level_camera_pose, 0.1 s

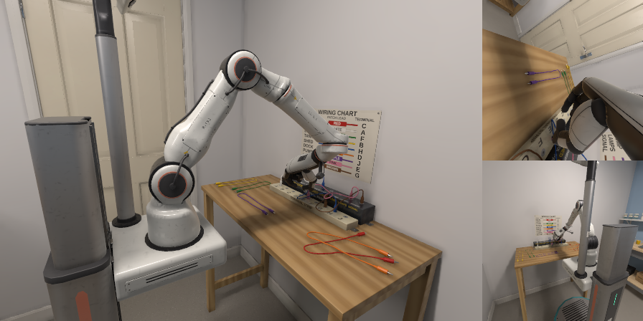R 265 361 968, 23 87 43, -83 -6 56, 8, tips 25 46 155, 25 87 157, 9 62 106, -14 57 94, -31 55 85. Base. Camera 472, 0 24 97, 100 -1 0
R566590492523587543417494556008t500500500i500500500m500500500r500500500l500500500 B500500500

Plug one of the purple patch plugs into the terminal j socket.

R558592493512595528409499541008t499500500r500500499
